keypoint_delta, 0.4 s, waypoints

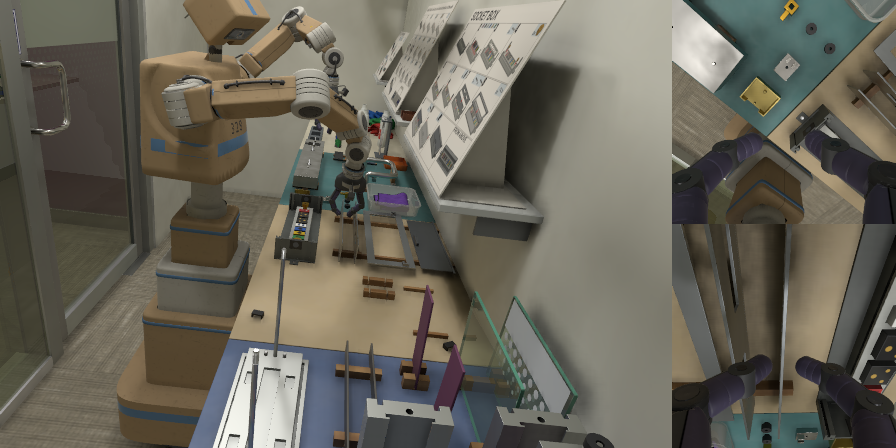R 90 534 1307, -4 95 31, -100 -5 2, 17, tips 0 -17 145, 0 17 147. L 2 346 1602, 0 100 0, 69 0 -72, 32, tips 0 24 146, 0 -24 147. Base. Camera 627, 5 40 91, 99 -12 0

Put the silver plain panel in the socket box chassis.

R499533510505499500496499500t500500500i500500500 L500500500503500496497500503t500500500i500500500 B500500500
